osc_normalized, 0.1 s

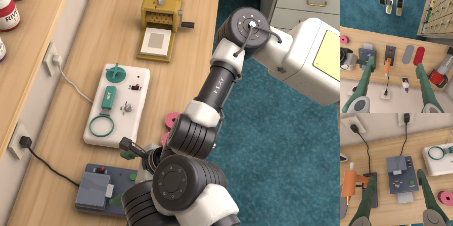R 706 -89 181, 60 0 -80, 1 -100 0, 124. L 576 136 372, 0 0 -100, 0 100 0, 124. Camera 525 336 1222, 7 -53 -85, -99 -15 1

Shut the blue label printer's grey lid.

[-0.003, 0.000, 0.003, 0.002, 0.005, 0.002, -1.00, 0.000, 0.000, 0.000, 0.000, 0.000, 0.000, -1.00]
